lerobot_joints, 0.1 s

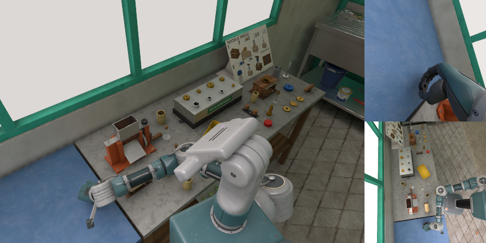R joints 66 -9 -93 79 26 -73 43, 498 265 38, 26 -25 -93, 68 73 -1, 22, tips 14 28 124, 24 65 125, 6 65 125, -10 43 56, -22 42 51. Torso joints 673. Base. Camera -123 232 1005, 62 -36 -69, -47 -88 3
{"j1.pos": 65.8, "j2.pos": -9.1, "j3.pos": -93.1, "j4.pos": 78.9, "j5.pos": 26.2, "j6.pos": -73.0, "j7.pos": 43.0, "grip.pos": 23, "thumb_x.pos": 13.8, "thumb_y.pos": 28.1, "thumb_z.pos": 124.2, "index_x.pos": 23.6, "index_y.pos": 65.0, "index_z.pos": 125.3, "middle_x.pos": 6.0, "middle_y.pos": 65.1, "middle_z.pos": 125.3, "ring_x.pos": -10.1, "ring_y.pos": 43.4, "ring_z.pos": 55.6, "little_x.pos": -22.0, "little_y.pos": 42.3, "little_z.pos": 50.9, "t1.pos": 672.9, "forward.pos": 0.0, "left.pos": 0.0, "turn_left.pos": 0.0}

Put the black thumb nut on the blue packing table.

{"j1.pos": 62.7, "j2.pos": -9.4, "j3.pos": -92.7, "j4.pos": 77.3, "j5.pos": 23.2, "j6.pos": -71.9, "j7.pos": 42.2, "grip.pos": 7, "thumb_x.pos": 16.7, "thumb_y.pos": 47.7, "thumb_z.pos": 118.2, "index_x.pos": 22.1, "index_y.pos": 54.3, "index_z.pos": 122.4, "middle_x.pos": 5.8, "middle_y.pos": 55.4, "middle_z.pos": 121.4, "ring_x.pos": -10.2, "ring_y.pos": 43.7, "ring_z.pos": 55.4, "little_x.pos": -21.6, "little_y.pos": 42.3, "little_z.pos": 50.9, "t1.pos": 673.3, "forward.pos": 0.0, "left.pos": 0.0, "turn_left.pos": 0.0}
